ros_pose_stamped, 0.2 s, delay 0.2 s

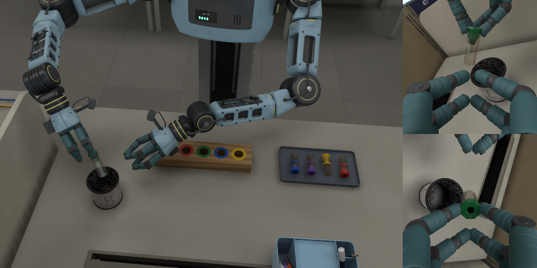R 601 -272 194, 40 51 -76, 68 40 62, 18, tips 18 -16 130, 19 18 131, -19 5 126, -19 -5 126. L 573 -158 165, 56 -75 -36, -80 -37 -47, 5, tips 19 13 127, 19 -8 125, -19 -8 126, -19 8 125. Base. Camera 1200 158 1052, -64 -13 -75, -20 98 0
right_pose: {position: {x: 0.6012, y: -0.2715, z: 0.1942}, orientation: {x: 0.433, y: 0.833, z: 0.339, w: 0.063}}
right_gripper: {position: 0.0178}
right_thumb: {thumb_x: 0.0179, thumb_y: -0.0161, thumb_z: 0.1298}
right_index: {index_x: 0.0186, index_y: 0.0178, index_z: 0.1310}
right_middle: {middle_x: -0.0186, middle_y: 0.0046, middle_z: 0.1256}
right_ring: {ring_x: -0.0186, ring_y: -0.0046, ring_z: 0.1257}
left_pose: {position: {x: 0.5734, y: -0.1578, z: 0.1646}, orientation: {x: 0.616, y: -0.548, z: 0.555, w: 0.116}}
left_gripper: {position: 0.0052}
left_thumb: {thumb_x: 0.0187, thumb_y: 0.0135, thumb_z: 0.1272}
left_index: {index_x: 0.0186, index_y: -0.0079, index_z: 0.1253}
left_middle: {middle_x: -0.0186, middle_y: -0.0076, middle_z: 0.1256}
left_ring: {ring_x: -0.0186, ring_y: 0.0081, ring_z: 0.1252}
base: {forward: 0.0000, left: 0.0000, turn_left: 0.000}

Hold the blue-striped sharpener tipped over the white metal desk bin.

right_pose: {position: {x: 0.5598, y: -0.2248, z: 0.1951}, orientation: {x: 0.350, y: 0.885, z: 0.298, w: 0.073}}
right_gripper: {position: 0.0031}
right_thumb: {thumb_x: 0.0190, thumb_y: 0.0184, thumb_z: 0.1080}
right_index: {index_x: 0.0186, index_y: -0.0312, index_z: 0.0899}
right_middle: {middle_x: -0.0186, middle_y: -0.0282, middle_z: 0.0966}
right_ring: {ring_x: -0.0186, ring_y: 0.0282, ring_z: 0.0967}
left_pose: {position: {x: 0.5307, y: -0.0741, z: 0.1573}, orientation: {x: 0.735, y: -0.489, z: 0.440, w: 0.164}}
left_gripper: {position: 0.0330}
left_thumb: {thumb_x: 0.0187, thumb_y: 0.0241, thumb_z: 0.1315}
left_index: {index_x: 0.0186, index_y: -0.0249, index_z: 0.1307}
left_middle: {middle_x: -0.0186, middle_y: -0.0246, middle_z: 0.1309}
left_ring: {ring_x: -0.0186, ring_y: 0.0243, ring_z: 0.1304}
base: {forward: -0.0002, left: 0.0001, turn_left: 0.000}
